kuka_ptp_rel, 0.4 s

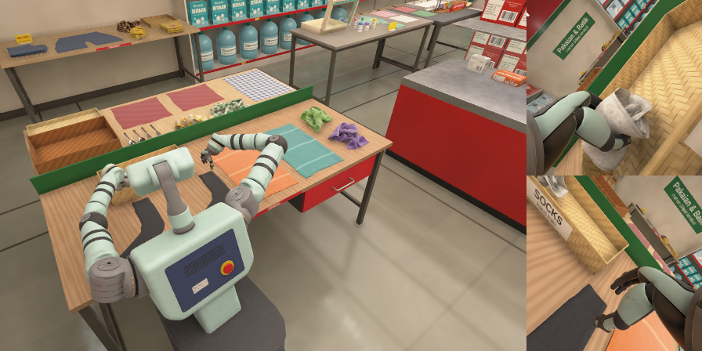R joints 98 95 -85 106 -120 55 -151, 602 -371 847, 0 0 -100, 100 0 0, 50, tips 13 8 105, 17 71 105, 4 71 106. L joints 97 18 -56 39 59 -55 48, 795 -1 811, 21 -5 -98, -95 24 -21, 21, tips 13 -17 105, 17 -51 106, 3 -50 105. Torso joints 112. Base. Camera -524 226 1814, 59 -50 -64, -65 -76 0

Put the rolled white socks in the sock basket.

R: GRIP(50.4)
L: PTP_REL {A1 -0.04, A2 -2.21, A3 -0.03, A4 -4.30, A5 -0.07, A6 1.51, A7 -1.32}
L: GRIP(17.7)
